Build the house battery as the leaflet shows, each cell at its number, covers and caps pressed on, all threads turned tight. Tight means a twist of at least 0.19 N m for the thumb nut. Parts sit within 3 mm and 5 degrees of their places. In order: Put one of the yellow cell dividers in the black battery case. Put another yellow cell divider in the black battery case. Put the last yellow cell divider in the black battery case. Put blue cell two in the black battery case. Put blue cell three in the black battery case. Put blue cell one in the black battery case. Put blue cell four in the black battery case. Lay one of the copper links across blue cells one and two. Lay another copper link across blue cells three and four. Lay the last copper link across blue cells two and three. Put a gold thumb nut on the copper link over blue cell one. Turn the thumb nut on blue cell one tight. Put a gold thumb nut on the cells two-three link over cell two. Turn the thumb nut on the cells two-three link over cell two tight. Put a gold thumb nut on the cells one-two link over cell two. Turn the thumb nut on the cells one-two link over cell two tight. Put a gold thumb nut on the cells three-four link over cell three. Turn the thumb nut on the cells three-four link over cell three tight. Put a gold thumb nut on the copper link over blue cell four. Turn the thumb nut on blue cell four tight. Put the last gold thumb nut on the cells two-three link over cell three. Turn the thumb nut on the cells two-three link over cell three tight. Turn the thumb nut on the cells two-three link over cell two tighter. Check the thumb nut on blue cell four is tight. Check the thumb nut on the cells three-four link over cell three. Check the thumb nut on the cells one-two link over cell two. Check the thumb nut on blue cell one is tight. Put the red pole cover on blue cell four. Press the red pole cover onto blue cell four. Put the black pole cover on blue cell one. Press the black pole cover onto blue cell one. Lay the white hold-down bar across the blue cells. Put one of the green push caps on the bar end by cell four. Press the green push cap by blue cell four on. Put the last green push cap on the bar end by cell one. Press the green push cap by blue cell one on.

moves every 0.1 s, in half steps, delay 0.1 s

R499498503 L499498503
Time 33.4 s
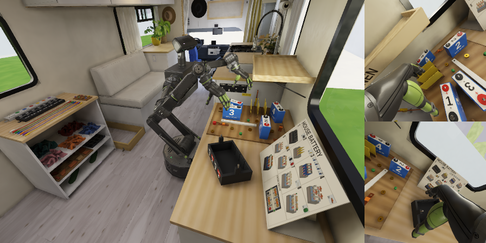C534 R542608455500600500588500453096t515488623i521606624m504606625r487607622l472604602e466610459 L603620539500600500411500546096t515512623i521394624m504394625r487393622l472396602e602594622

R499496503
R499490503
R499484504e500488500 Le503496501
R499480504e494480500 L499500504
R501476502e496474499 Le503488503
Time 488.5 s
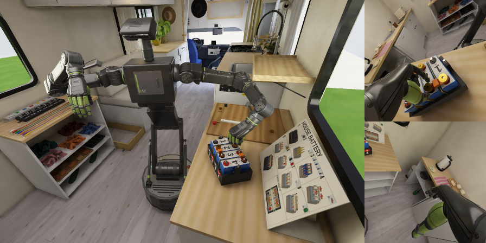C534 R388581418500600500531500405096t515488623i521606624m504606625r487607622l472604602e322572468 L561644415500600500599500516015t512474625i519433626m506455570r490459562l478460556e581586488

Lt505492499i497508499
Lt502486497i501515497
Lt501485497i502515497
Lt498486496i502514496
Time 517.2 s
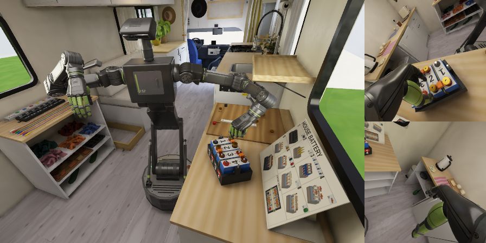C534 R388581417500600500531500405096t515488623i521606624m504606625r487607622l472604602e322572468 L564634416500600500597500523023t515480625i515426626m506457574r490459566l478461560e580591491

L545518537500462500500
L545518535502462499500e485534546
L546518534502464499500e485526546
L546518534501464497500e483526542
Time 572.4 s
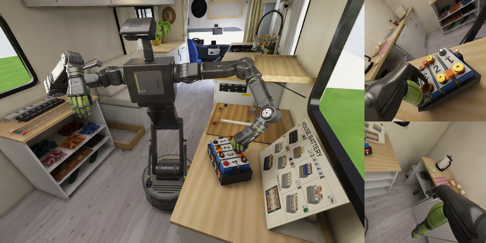C534 R388581417500600500531500405096t515488623i521606624m504606625r487607622l472604602e322572468 L564644403501600501599499515016t513474624i516432626m506455569r490459562l478460556e577563468

hold
Lt499500500m500500501
Lt501500500m500501504r500500502l500501502
Ll501501503
Lt501497501i499504500m500501504r500501504
Lt501496501i500506500m500500503
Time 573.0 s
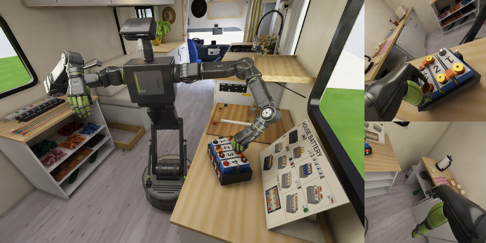C534 R388581417500600500531500405096t515488623i521606624m504606625r487607622l472604602e322572468 L564644403501600501599499515015t515474624i515432626m506457572r490459564l479461559e577563468

Lt500495500i500506500
Lt500494500i500501500
Lt500497499i500505499
Lt500492498i501510497m500500498r500500499l500500499
Lt501487496i502516495m500500497r500500497l500500497
Lt501485495i503517494m500500497
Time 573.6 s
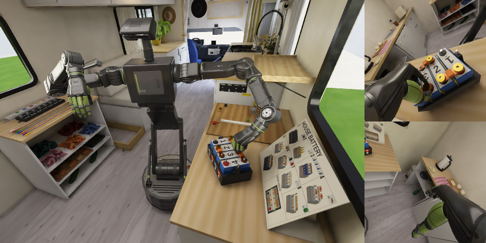C534 R388581418500600500531500405096t515488623i521606624m504606625r487607622l472604602e322572468 L564644403501600501599499515010t515470625i515435626m507456573r490460566l479461559e577563468

Li503516495m500500497r500500497
Lm500500497r500500497l501499498
Lt501487496i502514496m500500497l501499498
Lt500492498i500510498m500500497r500500497l500499498
Lt500494499i500508498m500500497r499500497l500500498
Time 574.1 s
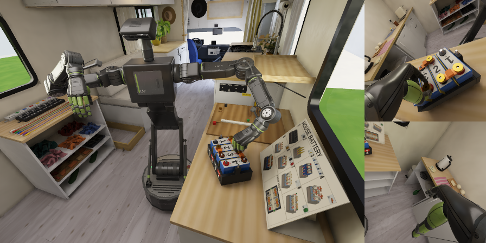C534 R388581418500600500531500405096t515488623i521606624m504606625r487607622l472604602e322572468 L564644403501600501599499515009t515470624i515435626m507456568r491460561l479460555e577563468

Lm500500497l500500498
Lr500499498l500499498
Lt500492498
Lr500498499
Lm500499499
hold
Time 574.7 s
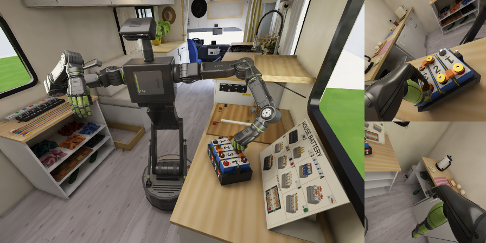C534 R388581418500600500531500405096t515488623i521606624m504606625r487607622l472604602e322572468 L564644403501600501599499515010t515470625i515435626m507455565r490458557l479458552e577563468

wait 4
Lt501490497i502510497m500500501r500500501l500500501
Lt500503500i500497500m500500502r500500502
Lt500505500i500495500m500500503r500501503l500501502
Lm500500503l501501502
Lr500500502
Lm500500502r500500502l500500502
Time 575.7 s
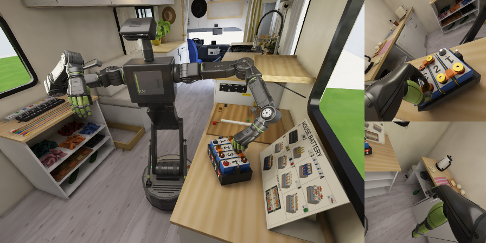C534 R388581417500600500531500405096t515488623i521606624m504606625r487607622l472604602e322572468 L564644403501600501599499515017t515475624i515431626m507455568r490459561l479459555e577563468

Lt500499500i500501500
Lt500495499i500506499m500500502
Lt501487498i501513498r500500501
Lt501482496i502518496l501500501
Lt498484496i503518496
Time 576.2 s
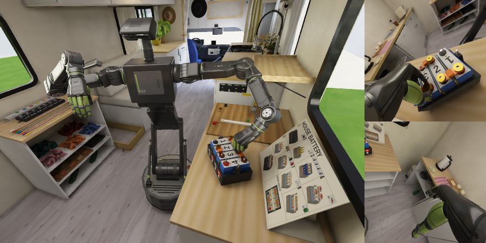C534 R388581417500600500531500405096t515488623i521606624m504606625r487607622l472604602e322572468 L564644403501600501599499515010t516470624i515435625m507455570r490459562l478459556e577563468

Lt497484496i503517495m500500501r500500501
Li504517495
Lt497483495
Lt498482495i504517494
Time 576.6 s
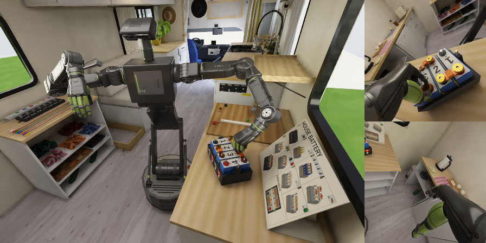C534 R388581418500600500531500405096t515488623i521606624m504606625r487607622l472604602e322572468 L564643403501600501599499515009t513469624i517436626m507455571r490459563l479459557e577563468

Lt499481496i503518494
Lt500481496
L498498501t502481497i500518495
Lt504481497
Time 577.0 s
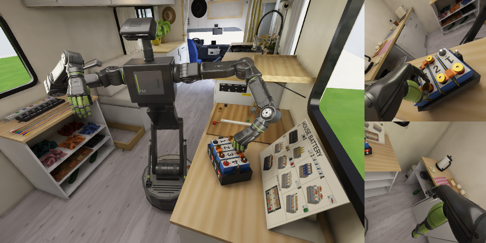C534 R388581417500600500531500405096t515488623i521606624m504606625r487607622l472604602e322572468 L564644403501600501599499515004t505466624i524439626m507455571r490459563l479459557e577563468

Lt497498500i504501500
Lt496501500i504498500
Lt496503500i505496500
Lt499504500i501495500
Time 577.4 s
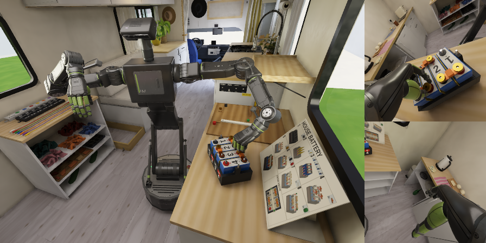C534 R388581417500600500531500405096t515488623i521606624m504606625r487607622l472604602e322572468 L564644403501600501599499515003t501466625i529440626m507455571r490459563l479459557e577563468

Lt505506500i494493500
Lt512507500i488493500
Lt514506500i486495500
Lt510501499i491500499
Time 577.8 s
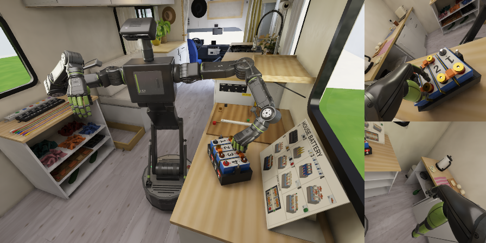C534 R388581417500600500531500405096t515488623i521606624m504606625r487607622l472604602e322572468 L564644403501600501599499515014t508472625i522432626m507455571r490459563l479459557e577563468

Lt505491498i496509498
Lt502484496i501517497l500500501
Lt502483496i502517496
Lt498485496i503516496
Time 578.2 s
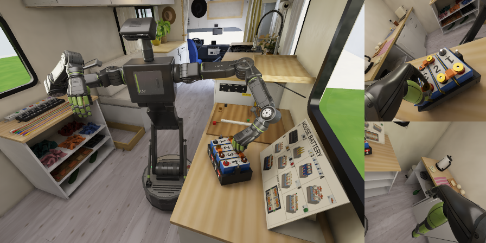C534 R388581418500600500531500405096t515488623i521606624m504606625r487607622l472604602e322572468 L564644403501600501599499515009t515469624i515436625m507455571r490459563l479459557e577563468

Lt497484496i503516495
Li504516495
Lt498483496
Lt499482496i503517495
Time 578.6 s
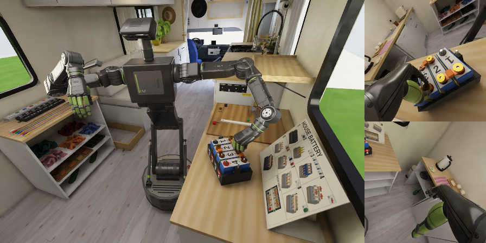C534 R388581418500600500531500405096t515488623i521606624m504606625r487607622l472604602e322572468 L564644403501600501599499515008t511469624i518437626m507455571r490459564l479459558e577563468

Lt500481496i502517495
Lt502481496i502517495
Lt503481496i500517494
Lt505481497
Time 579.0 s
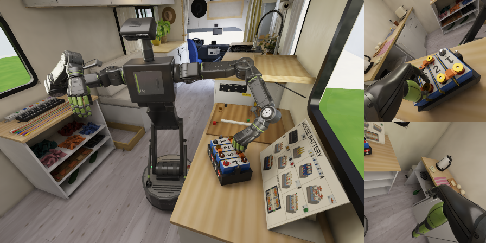C534 R388581418500600500531500405096t515488623i521606624m504606625r487607622l472604602e322572468 L564643403501600501599499515003t504466625i525440626m507455571r490459564l479459558e577563468

Lt496500500i504499500
Lt495502500i505497500
Lt497504500i504496501
Lt502506500i497493501
